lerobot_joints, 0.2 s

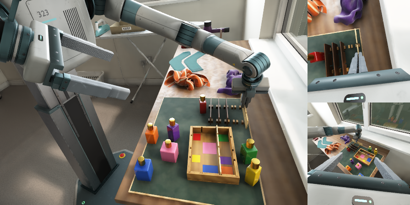R joints 46 57 -21 141 -90 73 28, 475 -161 459, 36 71 -60, 74 -61 -28, 128. L joints 58 25 -65 60 -135 100 136, 698 341 74, -10 37 -92, 96 27 1, 3. Torso joints 811. Camera 775 -442 636, -49 67 -56, 85 50 -15
{"right_j1.pos": 45.6, "right_j2.pos": 57.5, "right_j3.pos": -21.5, "right_j4.pos": 141.3, "right_j5.pos": -90.1, "right_j6.pos": 72.7, "right_j7.pos": 28.4, "right_grip.pos": 100, "left_j1.pos": 58.2, "left_j2.pos": 24.9, "left_j3.pos": -65.3, "left_j4.pos": 60.4, "left_j5.pos": -135.2, "left_j6.pos": 99.9, "left_j7.pos": 136.1, "left_grip.pos": 2, "t1.pos": 811.3}

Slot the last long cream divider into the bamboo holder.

{"right_j1.pos": 45.6, "right_j2.pos": 57.5, "right_j3.pos": -21.5, "right_j4.pos": 141.3, "right_j5.pos": -90.1, "right_j6.pos": 72.7, "right_j7.pos": 28.4, "right_grip.pos": 100, "left_j1.pos": 58.5, "left_j2.pos": 25.1, "left_j3.pos": -65.2, "left_j4.pos": 60.9, "left_j5.pos": -135.0, "left_j6.pos": 100.6, "left_j7.pos": 136.1, "left_grip.pos": 0, "t1.pos": 811.2}
